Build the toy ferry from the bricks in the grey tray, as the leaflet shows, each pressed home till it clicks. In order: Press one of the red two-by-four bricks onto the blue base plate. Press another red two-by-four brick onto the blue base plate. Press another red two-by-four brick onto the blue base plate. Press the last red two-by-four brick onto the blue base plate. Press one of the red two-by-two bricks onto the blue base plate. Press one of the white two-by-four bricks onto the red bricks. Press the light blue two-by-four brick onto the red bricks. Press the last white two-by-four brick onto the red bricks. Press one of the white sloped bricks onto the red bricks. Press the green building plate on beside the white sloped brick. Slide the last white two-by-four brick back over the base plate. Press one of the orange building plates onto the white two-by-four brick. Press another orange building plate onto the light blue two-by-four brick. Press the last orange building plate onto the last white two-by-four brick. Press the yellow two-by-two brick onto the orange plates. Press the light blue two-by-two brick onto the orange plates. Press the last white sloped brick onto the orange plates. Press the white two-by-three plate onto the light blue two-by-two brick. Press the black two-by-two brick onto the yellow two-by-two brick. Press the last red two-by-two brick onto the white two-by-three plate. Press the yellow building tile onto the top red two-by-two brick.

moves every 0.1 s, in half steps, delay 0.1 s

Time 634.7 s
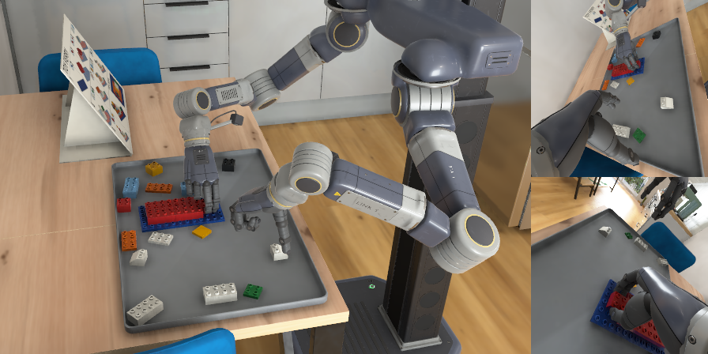C533 R466716560500600499525499403025t515527623i524567625m507567624r490543556l478542551e495684649 L497688494500600500576500435096t516512623i524394624m506398625r490459566l479461559e584669468

R502520504t503526491i498487496m499488496 L497500501t499490502i500508502m500505500
R502512504t501509498i499496499m500496499 L483506496t499483501i500515501m500512499
R502502504t500499500i500501500m500501500 L468514491i500514501m500512500
Rt500498500i500502500m500502500 L447522482t500488500i500510500m500512500
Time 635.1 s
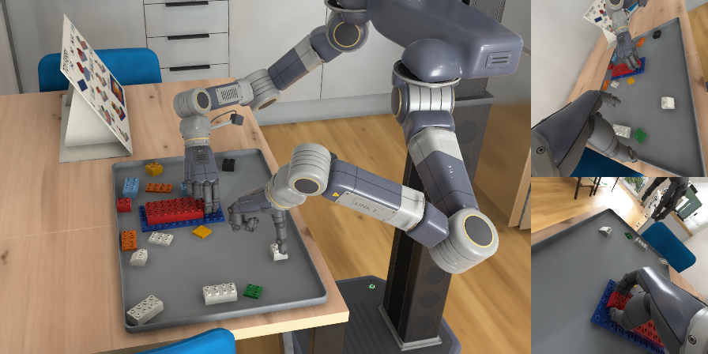C533 R466716560500600499525499403026t515527623i523568625m506568624r490543556l478542551e494684649 L496688493500600500576501435089t515504624i524402626m506399625r490459566l479461559e583669468

R502500504t500497500i500503500m500503500 L430530475t500488500i500510500m500512500
R502484504t500497500i500504500m500503500 L420534473t500492500i500511500m500512500e434488495
R502468508t500497500m500503500 L415536472497498501500t500493500i500510500m500512500
R501458532500502500500t500496500i500501500m500501500r500499502l500499501 L412538470t500496500i500504500m500505500
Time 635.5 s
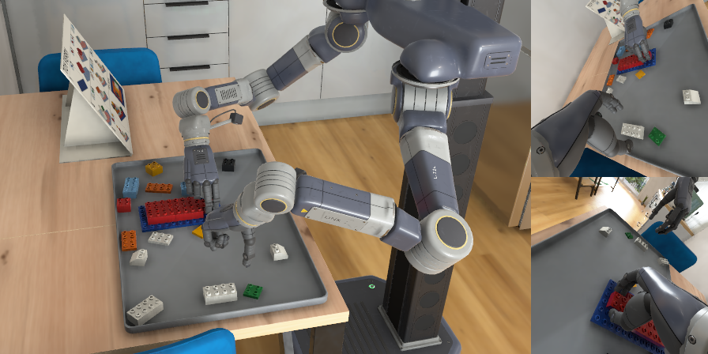C533 R466715560500600500525500403033t515524624i523571625m506571624r490543556l478542551e494683649 L481695488500600501576500435058t515488624i524416626m506415625r490459566l479461559e572668467

R497458558500508500500i500501501m500501501r500498506l500500503e507492540 L412538470499498502500i500503500m500505500
R496462582500516500500t500498501i500501500r500498506l500499503e523500556 L412536470t501494499i500504499
R497468594500522500500m500501501r500497504l501498506e535510559 L413536471499498502500t500499500i500502500
R496472596500526500500r500500505e542514556 L417536474t500494499i500504499m500503499
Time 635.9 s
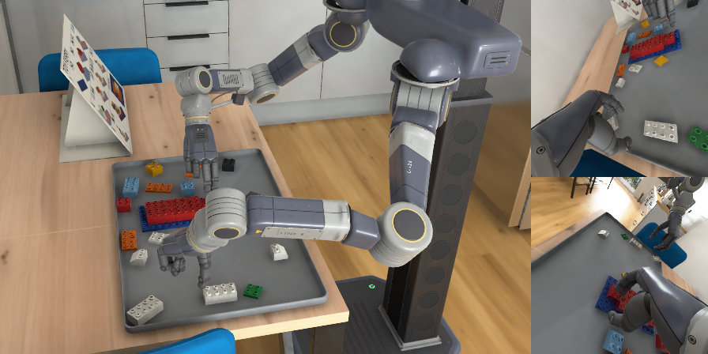C533 R465706572500600500518500402038t515520624i523573625m506573625r490541560l478541553e496682657 L461704481501600500577500436047t515484624i524422626m506422625r490459566l479461559e554665469

R496474596500526500500l500500503e543512550 L425532476t500502500i500499500m501500500
R496472596501526498500l500500502e544508546 L444522480
R496472596501526498500r500500502e542506542 L464514488t500503501m500499501
R496472596501526498500e541504539 L484506494
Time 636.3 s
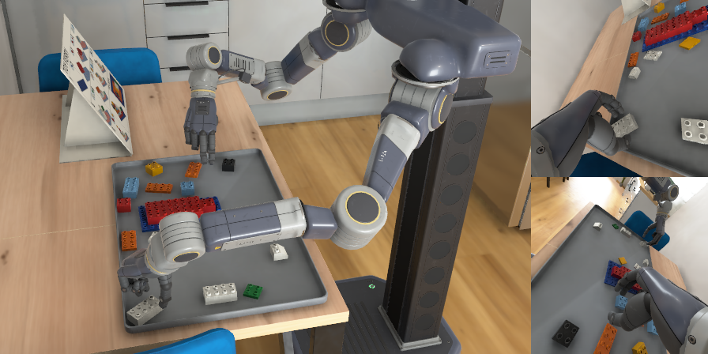C533 R464700593500600499498499400039t515520625i523574625m506573625r490541565l478540558e506686669 L445711475501600501577500436044t515482624i524424625m507423625r490459566l479461559e537661475

R496472596500526500500l501500501e539502535
R496472596502526501500e537498534
R497474594503526499500e532496531
R496474589501522498500e527492528
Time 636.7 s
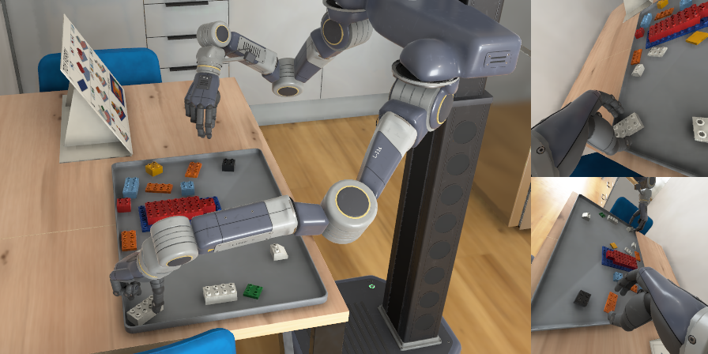C533 R463693615499600499477499403039t515520625i523574625m506573625r490540566l479539559e516686678 L442712474500600500577500436046t515484625i524423625m506423626r490459566l479461559e534660476

R496476579500516500500e519490525
R496482560500510500500e512490518
R499490538
R502494518
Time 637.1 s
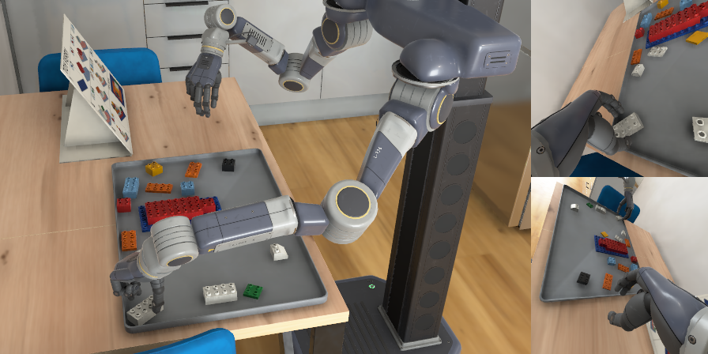C533 R461689632500600499465499406039t515520625i523574625m506573625r490540566l479539560e522685683 L442712474500600500577500436046t515484625i524423625m506423626r490459566l479461559e534660476

hold
hold
R500500500
hold
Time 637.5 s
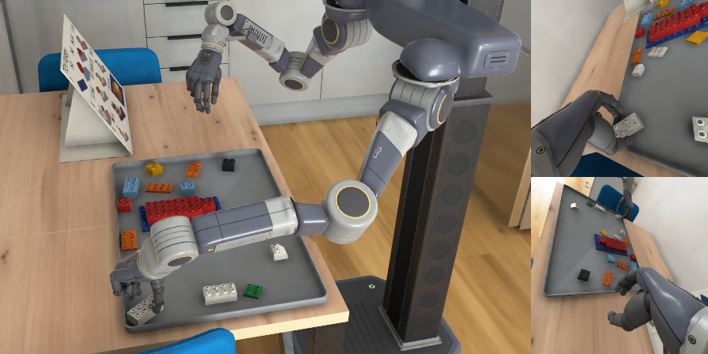C533 R461688634500600500465500406039t515520625i523574625m506573625r490540566l479539560e522685684 L442712474500600500577500436046t515484625i524423625m506423626r490459566l479461559e534660476

hold
hold
L501498498
hold
hold
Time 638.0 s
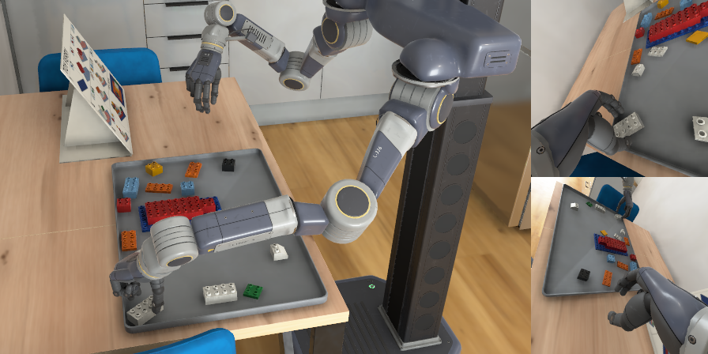C533 R461688634500600500465500406039t515520625i523574625m506573625r490540566l479539560e522684684 L442712474500600500577500436046t515484625i524423625m506423626r490459566l479461559e534660476

hold
L500514500t500490500i500508500m500509500
L500530500t500487500i500512500m500513500
L500526500t500488499i500512500m500512499
L502512501t500495499i500502500m500503499
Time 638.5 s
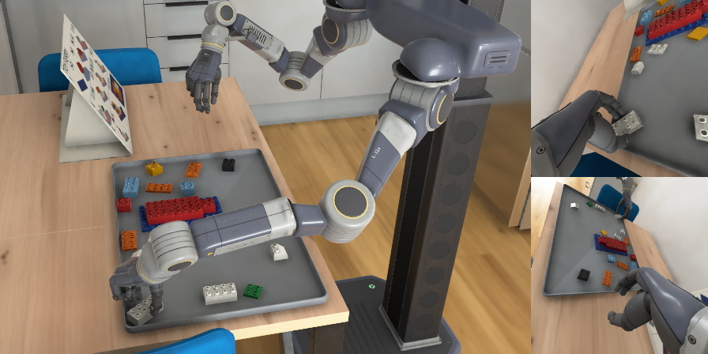C533 R461688634500600500465500406039t515520625i523574625m506573625r490540566l479539560e522684684 L442715474500600500577500436032t515477625i524429625m506430626r490459566l479461559e533661477

Lt501482495i499505498m500506497r500500498l500500498
L503502499t503469489i498511496m499512495r500500497
Lt504465486i498516495m499516493l501500497
Lr500500497
